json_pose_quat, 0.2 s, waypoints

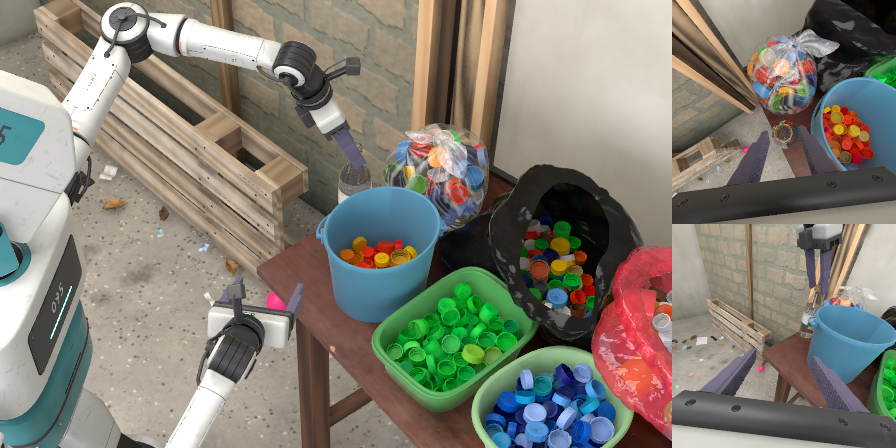R 410 241 146, 3 90 -43, 100 -4 0, 96. L 514 542 208, 35 19 -91, 48 -88 0, 52. Camera 712 -968 1654, -10 67 -74, 99 15 0
{"right": {"position": [0.410, 0.241, 0.146], "rotation": [0.372, -0.608, -0.586, -0.386], "gripper": 0.096}, "left": {"position": [0.514, 0.542, 0.208], "rotation": [0.051, -0.948, -0.244, -0.200], "gripper": 0.052}}

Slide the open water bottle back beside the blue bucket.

{"right": {"position": [0.410, 0.241, 0.147]}, "left": {"position": [0.509, 0.539, 0.239]}}
